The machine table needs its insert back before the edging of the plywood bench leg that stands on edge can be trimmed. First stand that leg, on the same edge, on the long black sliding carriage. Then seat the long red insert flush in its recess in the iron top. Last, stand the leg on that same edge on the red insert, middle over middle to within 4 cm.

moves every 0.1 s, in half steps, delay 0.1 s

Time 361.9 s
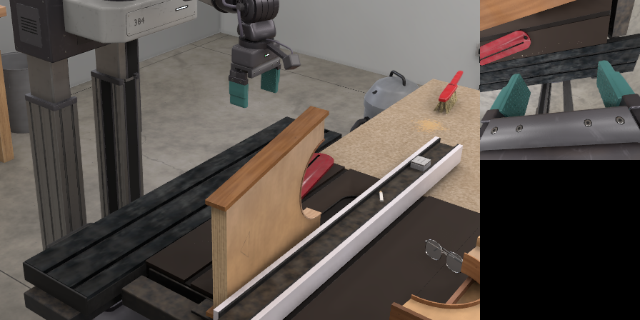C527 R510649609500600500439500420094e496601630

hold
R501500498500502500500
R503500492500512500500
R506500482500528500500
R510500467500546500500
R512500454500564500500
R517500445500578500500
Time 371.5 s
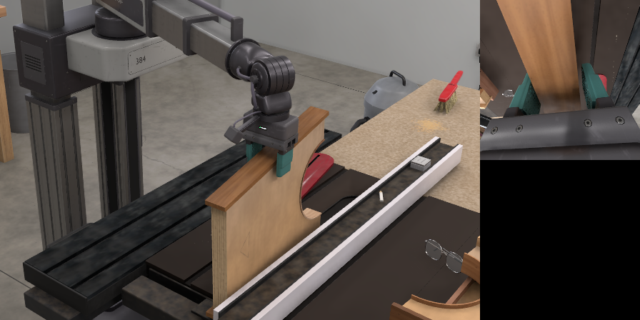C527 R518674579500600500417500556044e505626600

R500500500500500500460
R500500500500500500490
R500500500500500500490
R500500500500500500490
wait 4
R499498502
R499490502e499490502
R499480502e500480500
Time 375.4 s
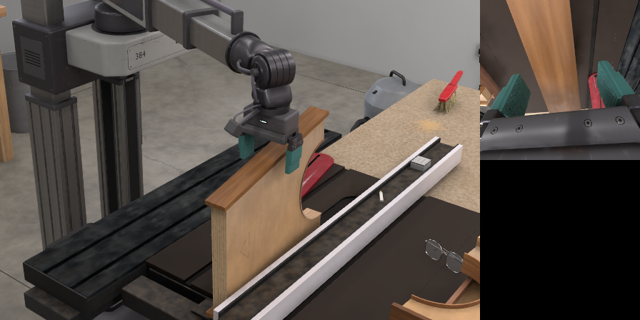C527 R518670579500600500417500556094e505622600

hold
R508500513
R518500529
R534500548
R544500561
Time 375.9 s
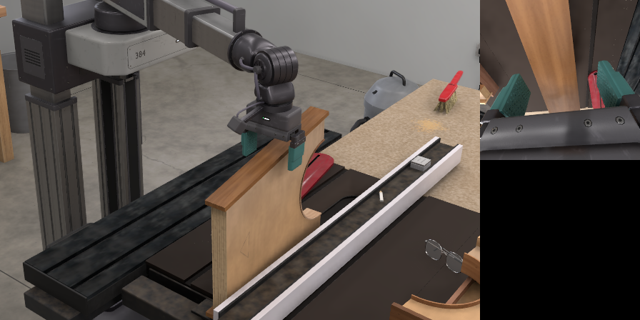C527 R522671585500600500417500556094e507622605

R550500573
R552500580
R556500582
R556500582
R555500579
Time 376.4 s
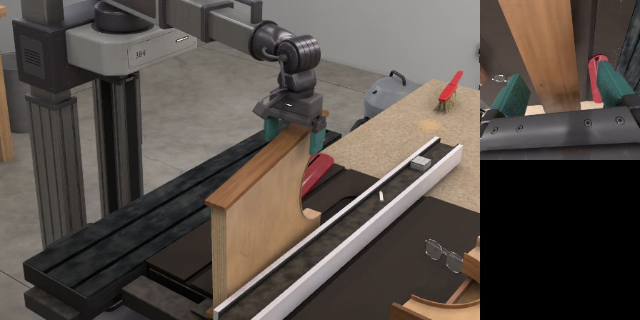C527 R534671602500600500417500556094e517622621

R548500572
R539500557
R529500542
R516500522
hold
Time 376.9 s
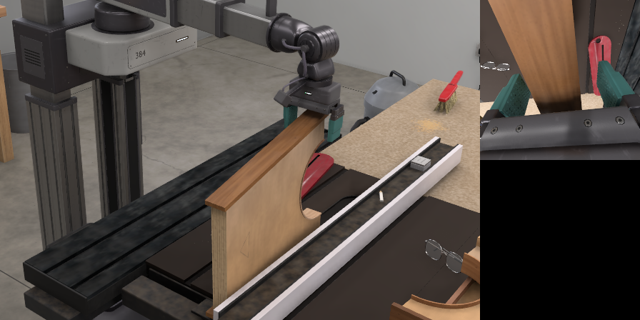C527 R542670615500600500417500556094e524622633

hold
hold
R500500500500500500460
R500500500500500500460
R500500500500500500460
hold
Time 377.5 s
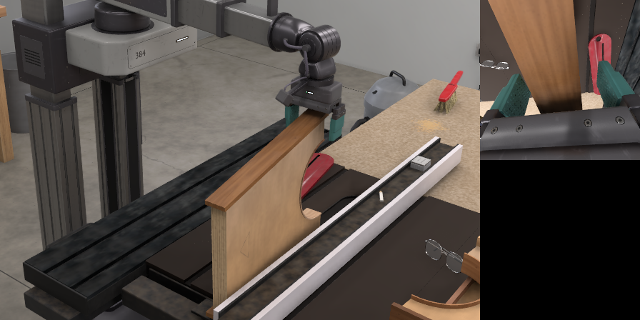C527 R542671615500600500417500556092e524622633

R500500500500500500460
R500500500500500500460
R500500500500500500460
R500500500500500500460
R500500500500500500460
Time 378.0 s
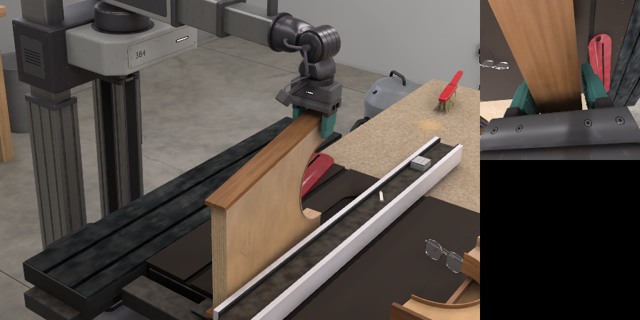C527 R542671615500600500417500556047e524622632

R500500500500500500460
R500500500500500500490
R500500500500500500490
R500500500500500500490
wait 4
R500498500
R500494500
R500490500
hold
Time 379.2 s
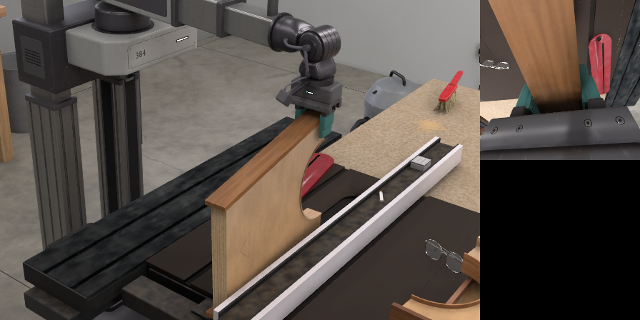C527 R542670615500600501417500557044e524621632

hold
hold
hold
hold
R499498504
R501498506500500500500
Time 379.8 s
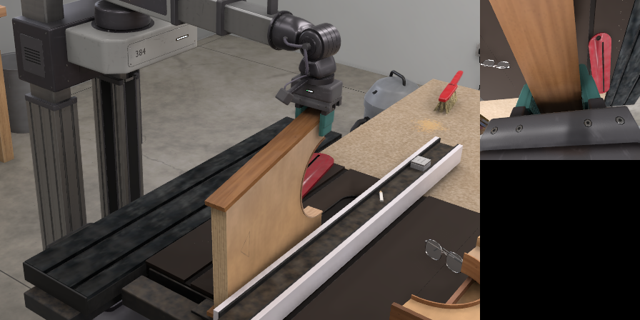C527 R543669615500600501417500556044e524621632

R502498507501500498500
R506498509
R506498512503500500500
R508498516
R508498516
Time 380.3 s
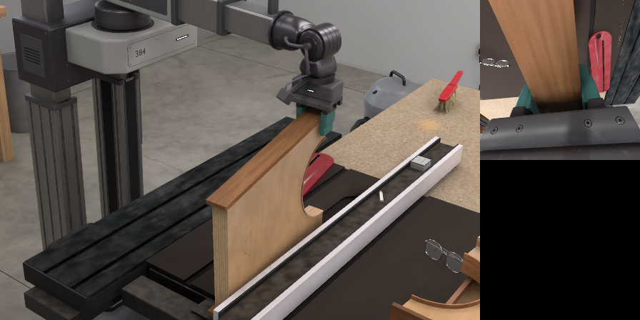C527 R544669616501600502418500557044e525621633

R506498515
hold
R501498506501498498500
hold
R500498503
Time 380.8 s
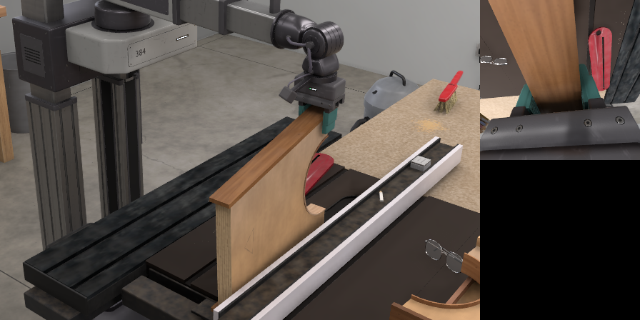C527 R545669618501600502417500556044e526620634

hold
R496498505500498500500
R487498510500494500500
R477498517500490500500
R465498523500486500500
R454488528500482500500
R441488531500478500500e446500532
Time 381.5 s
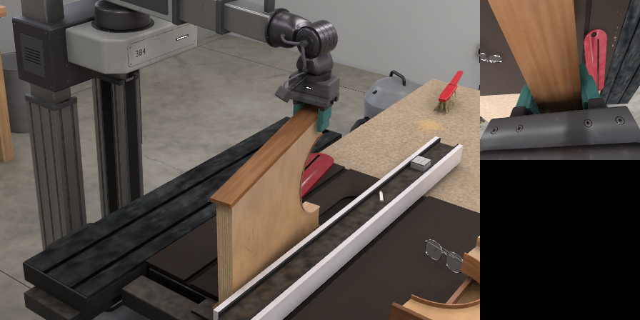C527 R540669621501600502414500550044e520620638

R435490533499476502500e441502535
R432496534499476502500
R430498530499476502500e437510533
R429498527499476502500e437510530
R426500524499474502500e435512529
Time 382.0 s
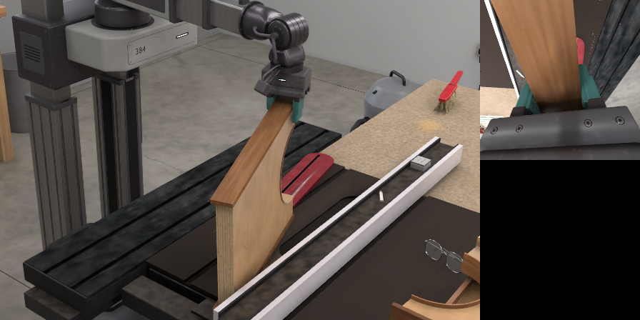C527 R524668628501600502405501532044e504619646

R427500520499476502500e436510525
R427500517499476502500
R425500516500476503500e436510519
R424498518500476503500
R424498520500476503500e436508525
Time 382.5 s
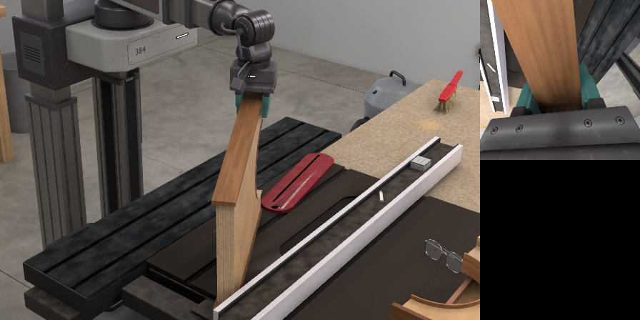C527 R507668633501600502401501511044e489619652

R425498523499478502500e435508526
R422498524499478502500e433510529
R424508520499478502500e438508526
R434498515499482502500
R447496510499488502500e458506513
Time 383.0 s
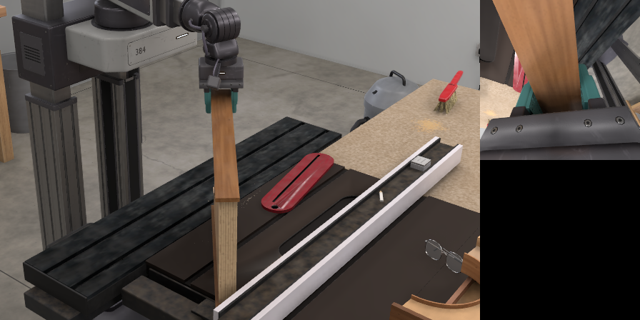C527 R489669637501600502401501490044e474620657

R460492503500494503500e471502505
R473496499499496502500
Re492510501
R494498501e499510502
Re503512502
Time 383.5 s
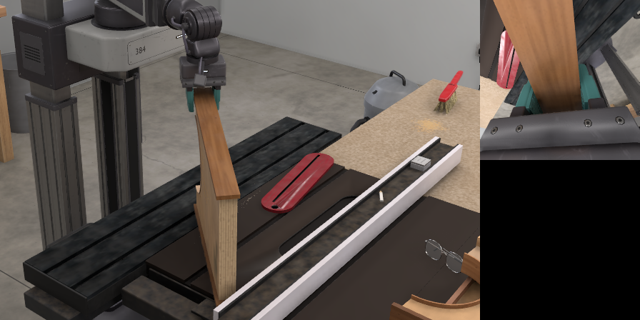C527 R483668638501600502402501483044e469619658

Re503512502
Re502510501
Re502510501
Re502510501
R497502500e500514500
R497504500e500516500
Re503514500
Re504512498
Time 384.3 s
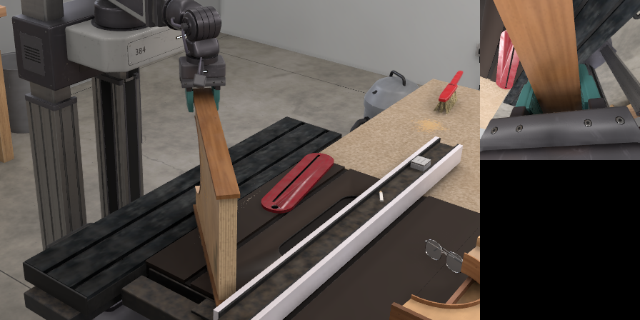C527 R482669638501600501402501482044e469620659

Re504510495
Re504510495
Re504510495
Re504510495
Re504510495
Re504510495
R500500497500504503509e504510495
Re504510495
Re504510495
Re502510494
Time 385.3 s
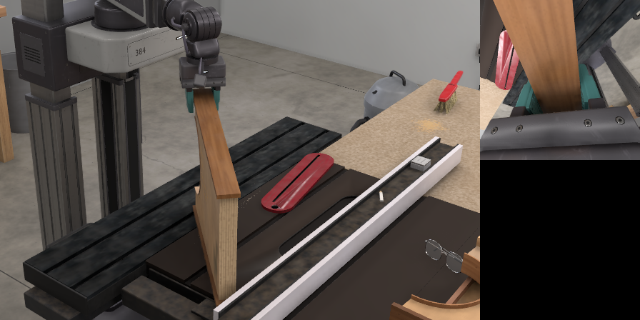C527 R482669638500600501402501482045e469620659

Re502510494
R500500497502504501509e501510496
R500510497500502500540e500510497
R500510497500502500540
R500506500500500500540
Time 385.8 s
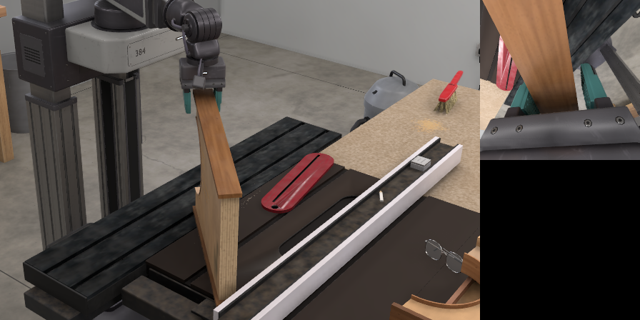C527 R482670638500600502401500484067e469621658

R500500500
hold
hold
hold
hold
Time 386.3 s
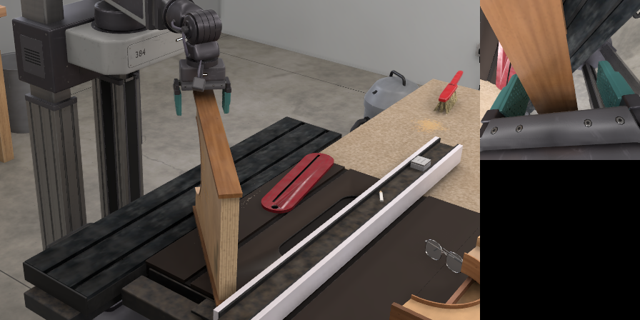C527 R482670638500600502401500484094e469621658

hold
hold
hold
R503500482
R508500463
R514500435
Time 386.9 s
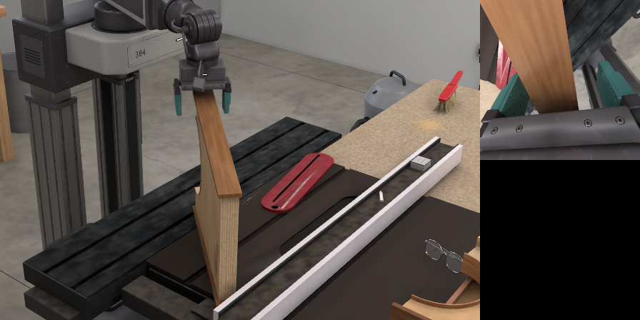C527 R483670635500600502401500484094e470621655

R517500418
R519500402
R521500393
R522500388497498500500
R523500387
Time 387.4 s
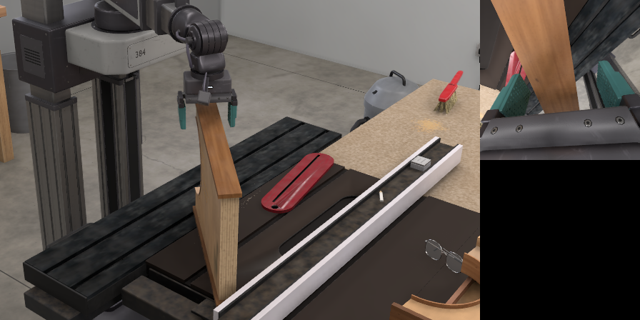C527 R487670614500600502401500484094e476621633

R523500387
R524500388
R522500388498498499500
R520500390
R522500388
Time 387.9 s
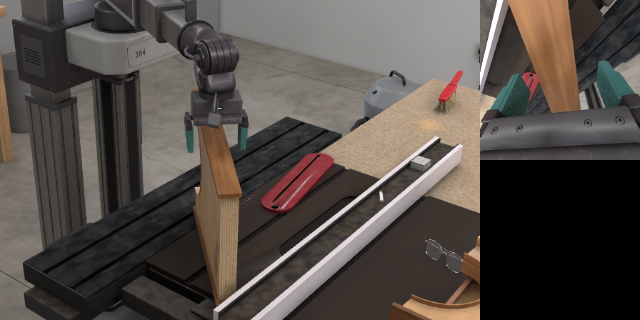C527 R492670588500600501402500482094e482621607

R523500390
R522500394497500500500
R520500404
R515500424
R512500444
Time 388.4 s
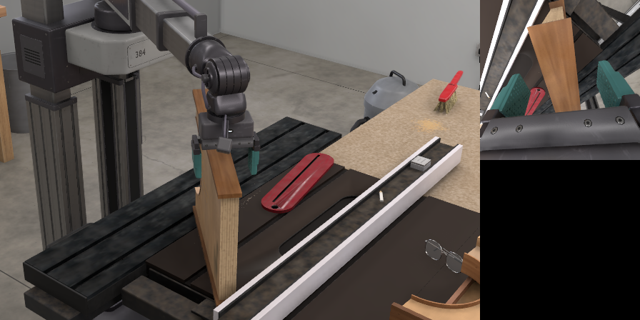C527 R498670561500600500402500482094e488621584

R506500469
hold
hold
hold
R500504500
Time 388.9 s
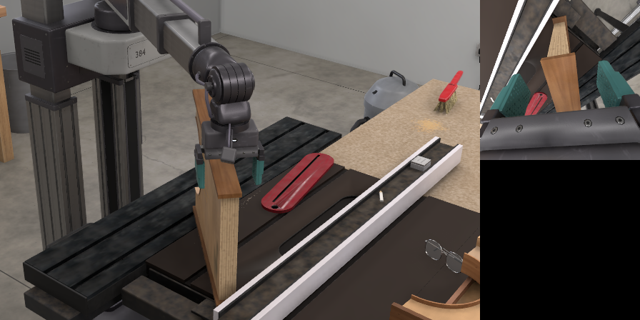C527 R498670557500600500402500482094e489621580

R500518500e500518500
R500536500e500534500
R500552500e500548500
R500556500e500552500
R500550500e500550500
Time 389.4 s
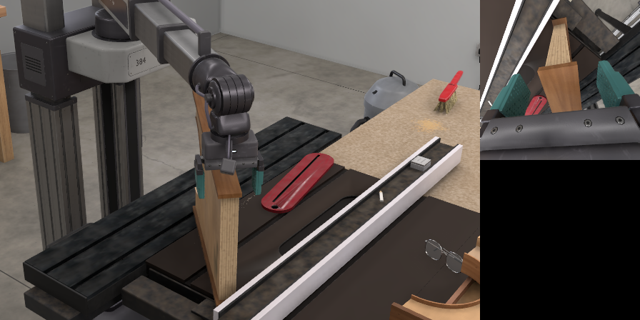C527 R498679557500600500402500482094e489629580

R500534500e500534500
hold
hold
hold
R500500500500500500481
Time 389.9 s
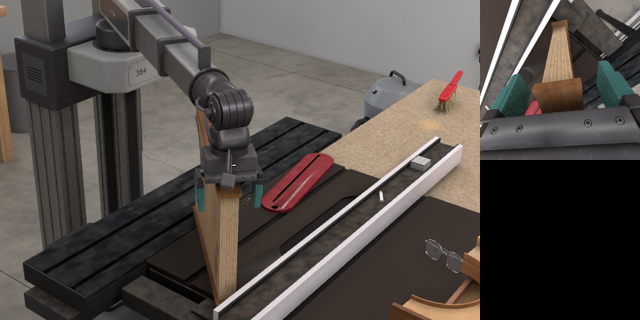C527 R498682557500600500402500482094e489633580

R498500499500500500460
R498500499500500500460
R498500499500500500460
hold
R500500500500500500460
R500500500500500500460
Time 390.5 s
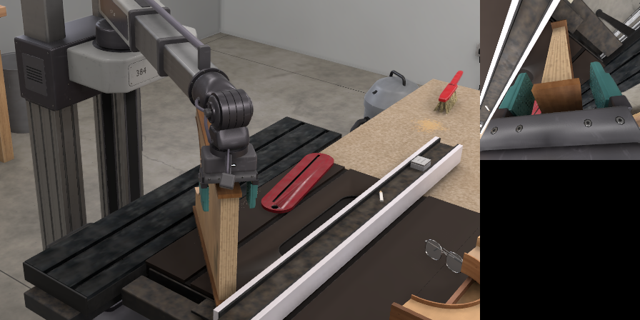C527 R498682557500600500402500482063e489633580

R500500500500500500460
R500500500500500500460
R500500500500500500460
R500500500500500500490
R500500500500500500490
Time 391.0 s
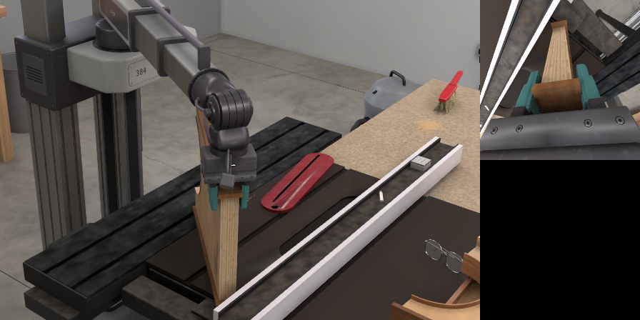C527 R498682557500600500402500482044e489633580

R500500500500500500490
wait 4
R500498500
R500492500
R500488500
hold
hold
hold
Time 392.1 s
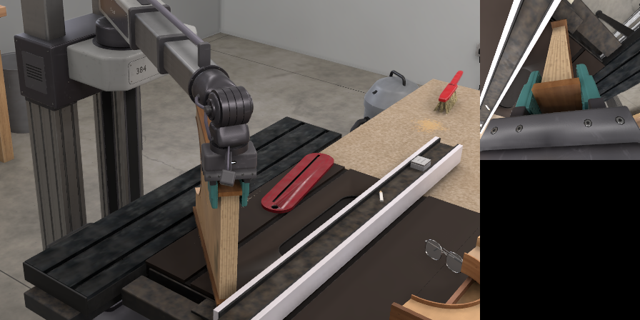C527 R498681557500600499402500482044e488632580

R488498499500504500500
R474496498500508500500
R455496496500514500500
R444498495500518500500
R430486497500522500500
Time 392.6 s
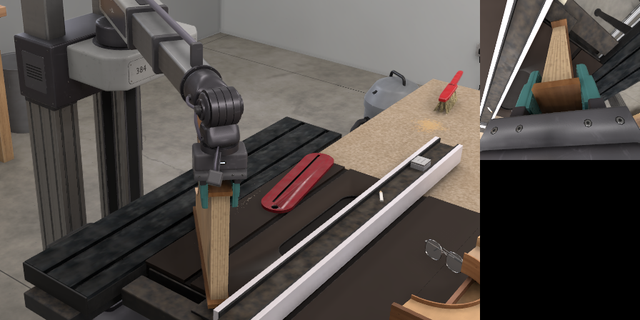C527 R491681556500600499401500490044e482632580

R418486498500526500500e430500500
R412488504500526500500e425502503
R412498506500526500500e425512506
R413500509500526500500e424512510
R414498515500526500500
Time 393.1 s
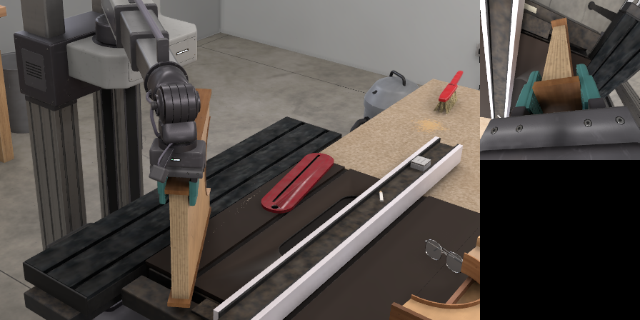C527 R469680556500600499401500514044e465630581

R413498519500526500500e426512519
R413498525500526500500e426510524
R414498530500526500500e428510528
R417498533500526500500e430510533
R419498537500526500500e431510535
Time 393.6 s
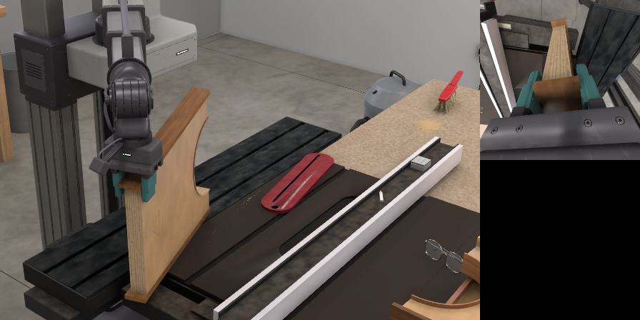C527 R449680562500600499407500537044e447631586

R421498538500526500500e434510538
R423498542500526500500e436508542
R425498546500526500500e436508545
R426496552500526500500
R429496551499524502500e443508549
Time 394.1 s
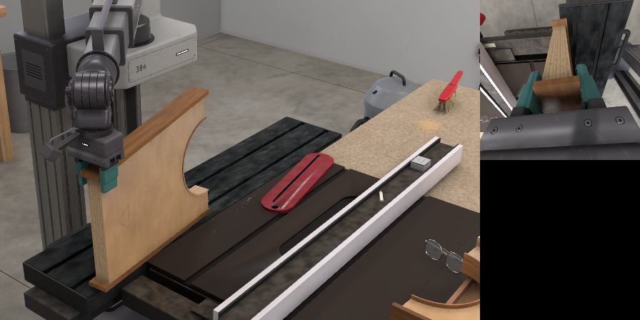C527 R430679572499600499418500557044e431631596

R437496550500522500500e448510549
R447500543500520500500e456512542
R462500537500514500500e469510534
R474500528500510500500e479510527
R487498518
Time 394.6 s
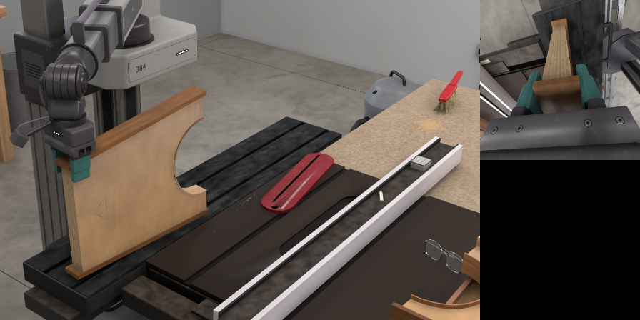C527 R420680580499600499427500568044e421631605

Re497508508
Re503508502
Re502510501
Re502510501
Re502510501
Re502510501
Re502512501
R500504503e504516501
R500508503e504518501
Re502516501
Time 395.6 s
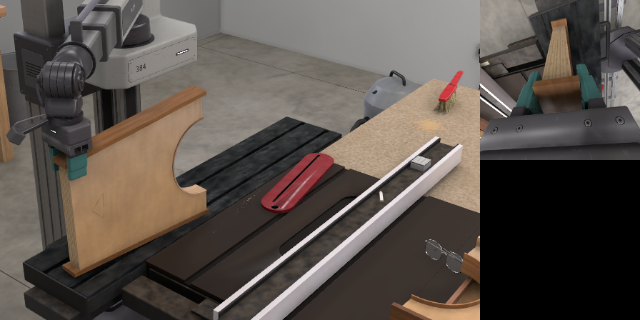C527 R419680580500600500427500569044e421632606

R503500502e503510502
Re505508504
Re503508502
Re503508502
Re503508502
Re503508502
R502498504499498502509e503508502
Re503508502
Re503508502
Re502508501
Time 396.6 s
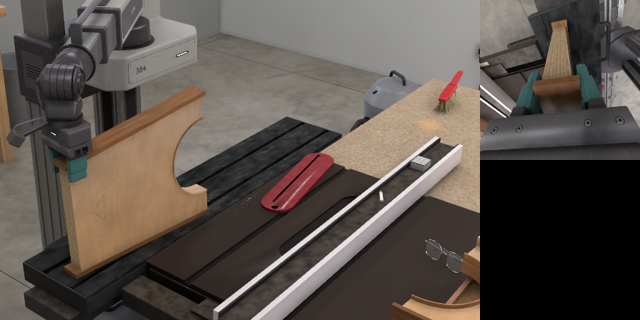C527 R419681581499600499427500569044e421632606

Re502510501
R500500500e500510500
R500500500500498500540e498510499
R500510500500498500540e498510499
R500508500500500500540
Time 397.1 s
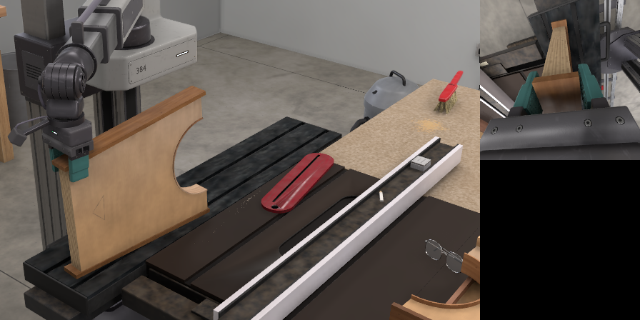C527 R420681581499600499427500568058e421632606

R501506498500500500532
hold
hold
hold
hold
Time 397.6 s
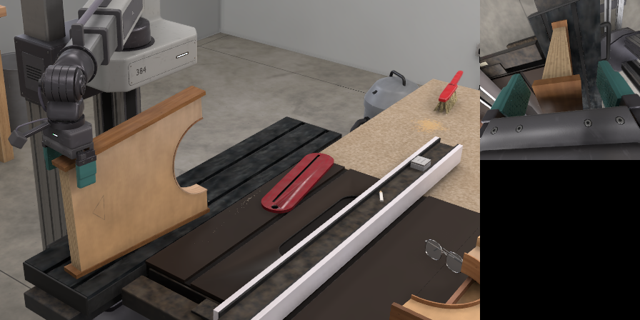C527 R420682581499600499427500568094e421633606

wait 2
R500500500
R499490502e499490502
R500474500e499474502
R500454500e498458499
R500442500e500450500
R500436500e500448500
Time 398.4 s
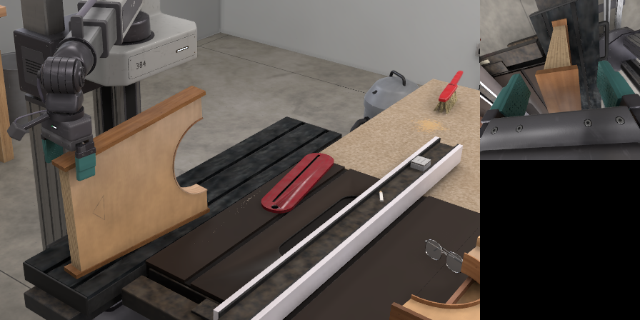C527 R420674581499600499427500568094e421626606

R500436500e500450500
R500438500e500450500
R500446500e498450499
R500462500e498462499
hold
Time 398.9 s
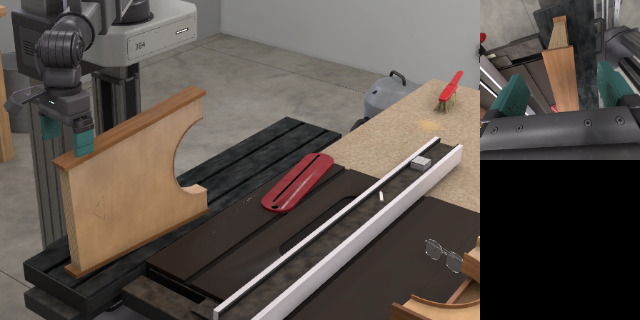C527 R420662581499600499427500568094e421614606

R500498500
hold
hold
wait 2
R510500500
R527500501
